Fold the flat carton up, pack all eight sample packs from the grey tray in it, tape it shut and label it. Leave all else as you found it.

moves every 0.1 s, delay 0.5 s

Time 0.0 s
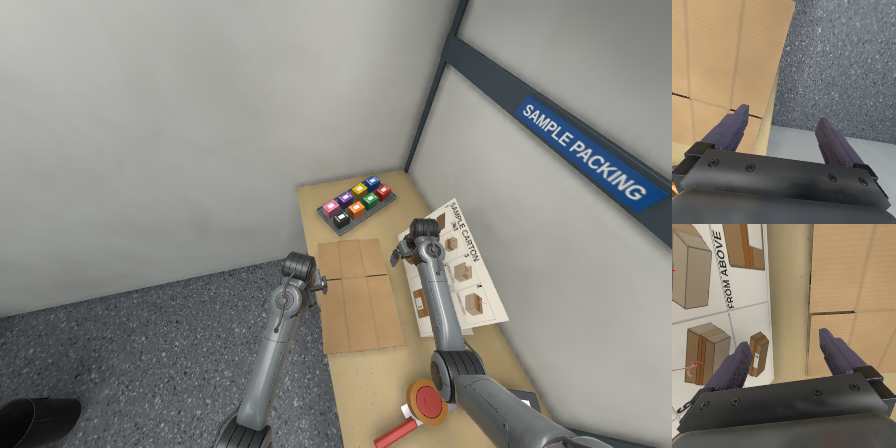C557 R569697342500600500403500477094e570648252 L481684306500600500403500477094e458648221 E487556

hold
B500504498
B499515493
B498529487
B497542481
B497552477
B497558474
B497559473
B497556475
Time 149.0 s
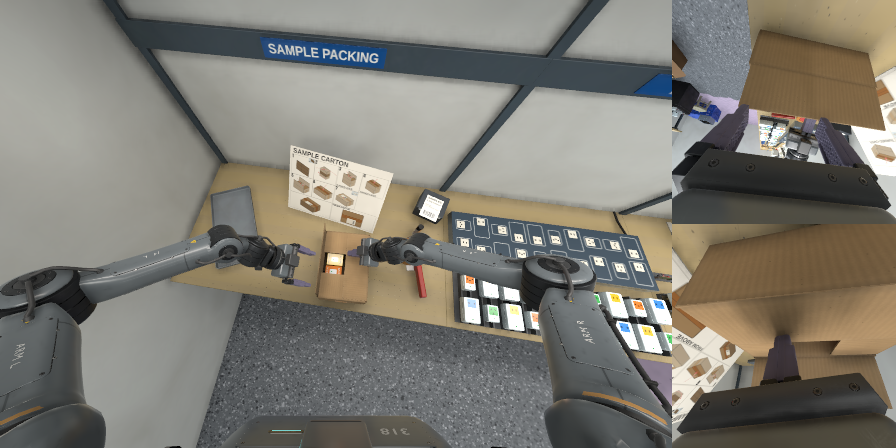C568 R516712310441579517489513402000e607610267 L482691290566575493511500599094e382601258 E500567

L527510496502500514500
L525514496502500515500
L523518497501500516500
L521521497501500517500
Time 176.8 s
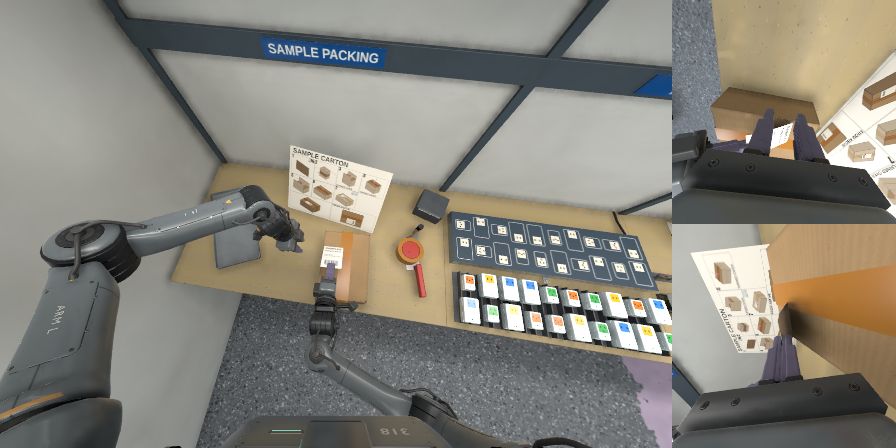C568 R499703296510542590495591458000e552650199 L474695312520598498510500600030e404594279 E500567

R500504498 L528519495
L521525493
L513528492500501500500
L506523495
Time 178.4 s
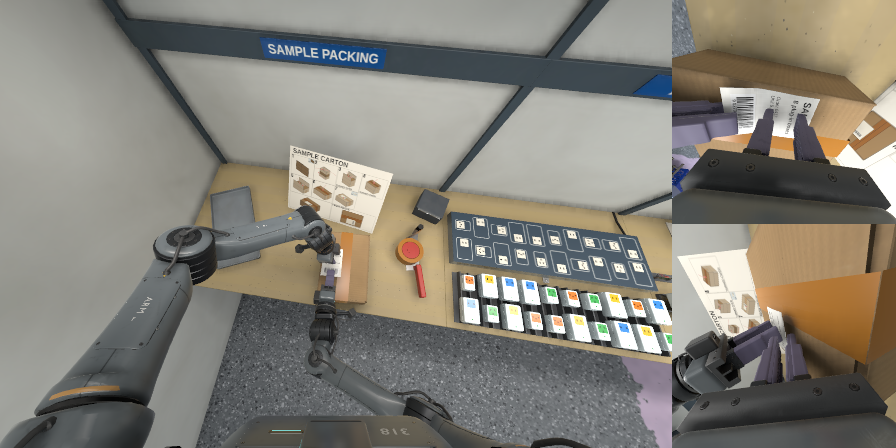C568 R498711293510541591496591459012e549650198 L500714307519598496511502599030e430607281 E500567

R500502497
R499501490
R498500482
R498498477
R501495476499500500508
R511487472
R524480467500500500528 L500506500
R537478467 L500501498
R546478471501500500535e549491470 L499495494
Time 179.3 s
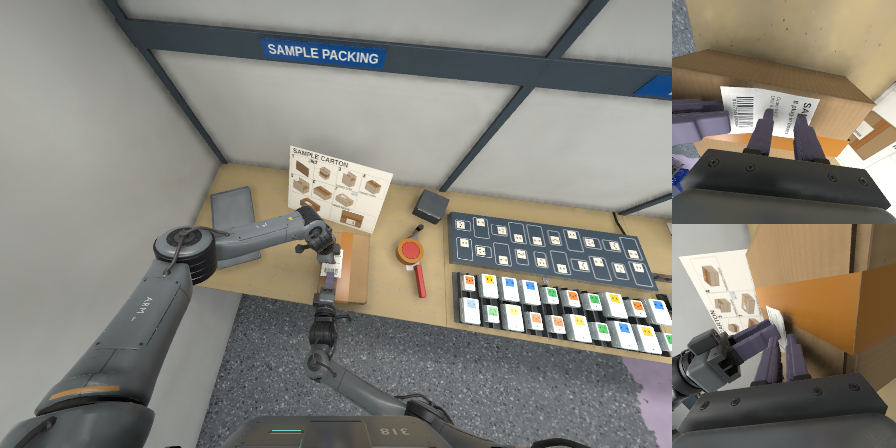C568 R497711288509542590496591458012e550649194 L500714307519598497511501599031e430607281 E500567

R552479479e551487473 L498493483
R555481487501500500526 L497494474
R557483492 L498502477
R557484494500500499520 L499508485e496503497
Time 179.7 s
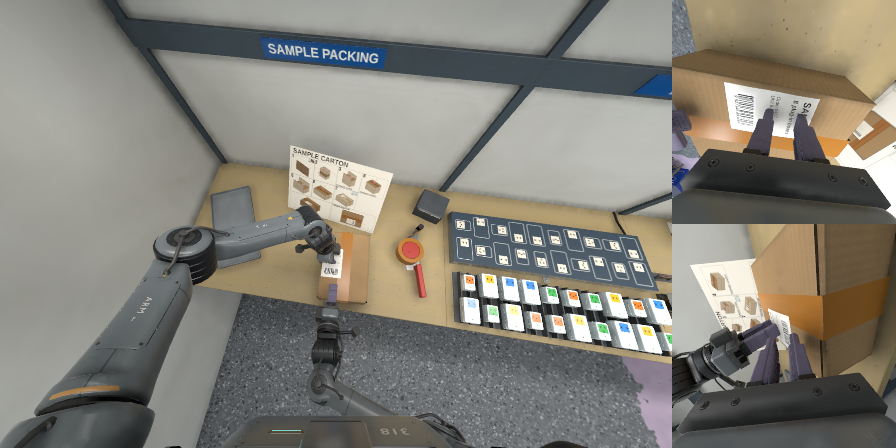C568 R504704275509543590495590457032e563648183 L500714307519598497511501599030e430607281 E500567

R554486495 L499510493
R548488497 L499508499
R529493498
L499503500500500500504
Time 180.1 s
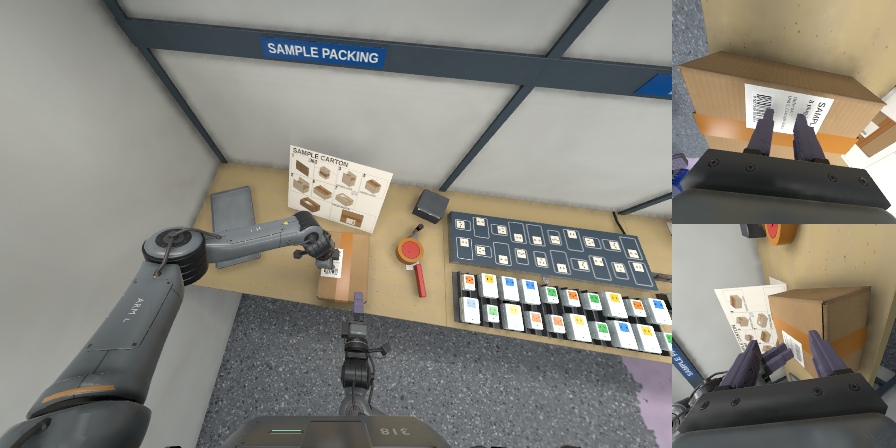C568 R527696266509543590495591458080e587641174 L499712299519598498511500599030e424608280 E500567

L496487501
L492468501500500500523
R500500501 L482461503
L472466504500500500535
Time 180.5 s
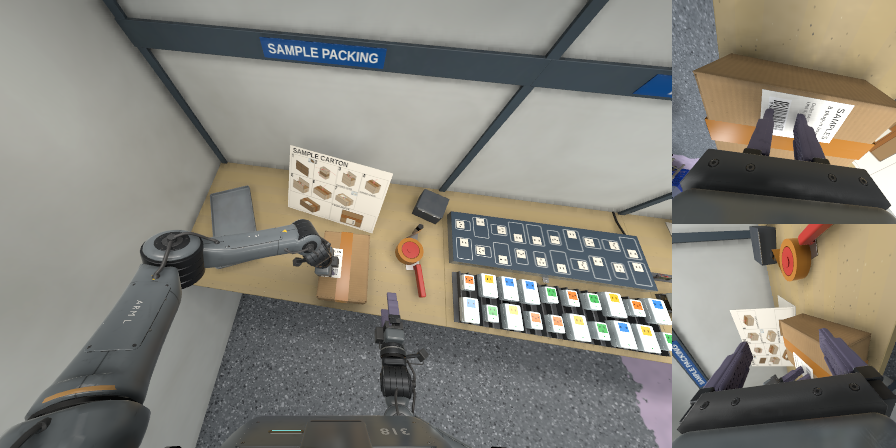C568 R549690264509543590496590457094e605633173 L499714296519598498511500599030e424609279 E500567

L465470503499500500500e465477497
L464470504499500500527e465476495
L464471504e466479491
L467474503e470481490
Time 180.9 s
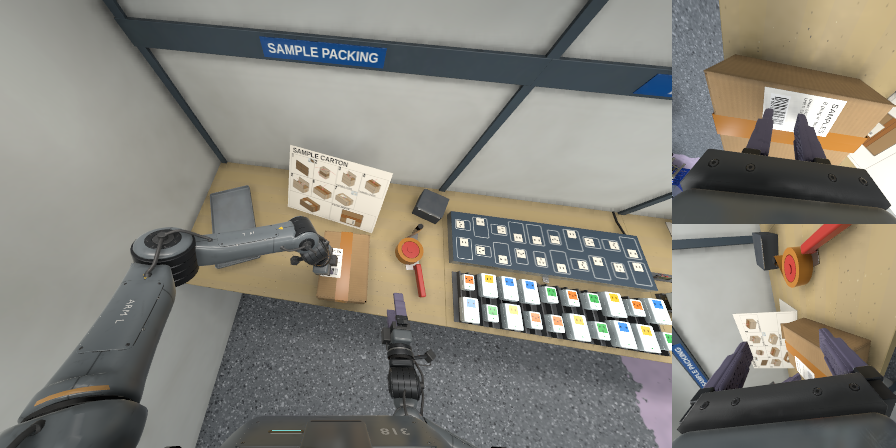C568 R550690264509543590496590458094e605633173 L496705297519598498511500599046e417603280 E500567

L480484502
hold
L501500500
hold
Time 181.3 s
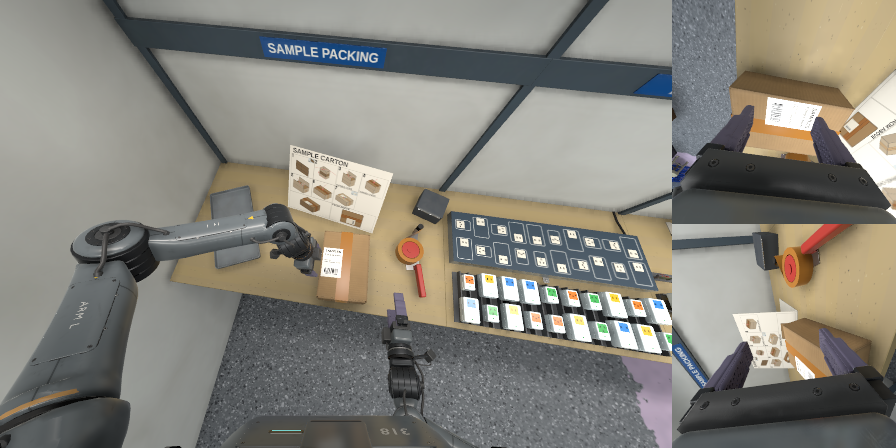C568 R550689264509543590496590458094e605633173 L481691299519598498510500599093e401593277 E500567

hold
hold
hold
hold
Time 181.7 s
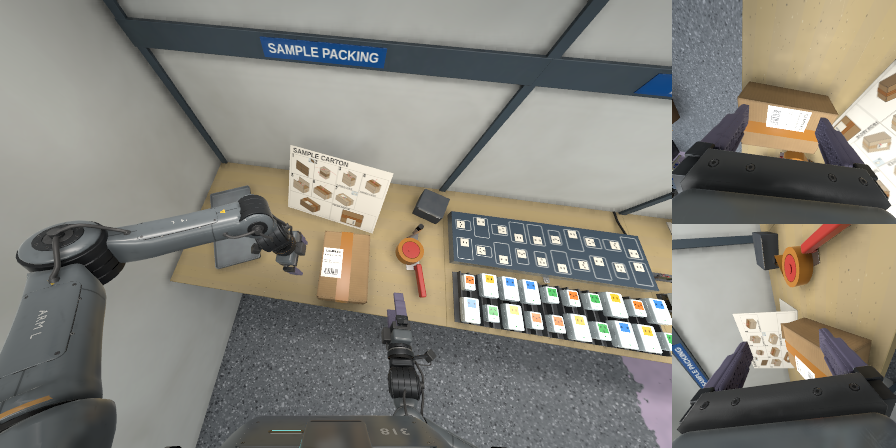C568 R550689264509543590496591458094e605633173 L474685299519598498510500599094e397590276 E500567

hold
hold
hold
hold
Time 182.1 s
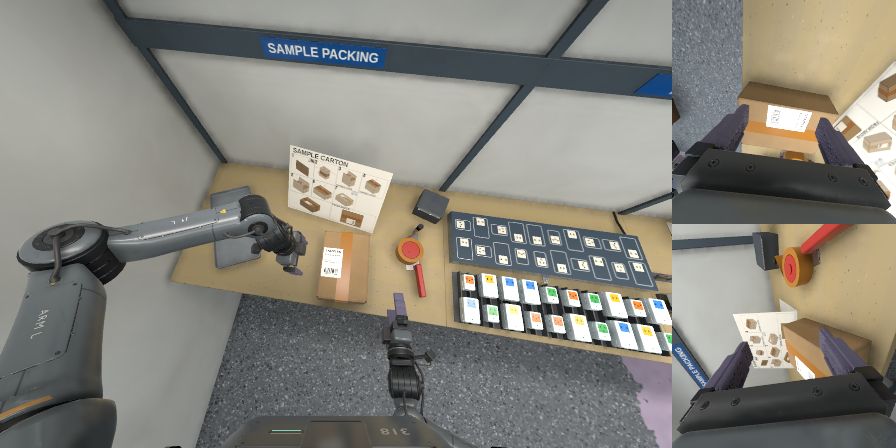C568 R550689264509543590496590458094e605633173 L474685299519598498510500599094e397590276 E500567

hold
hold
hold
hold
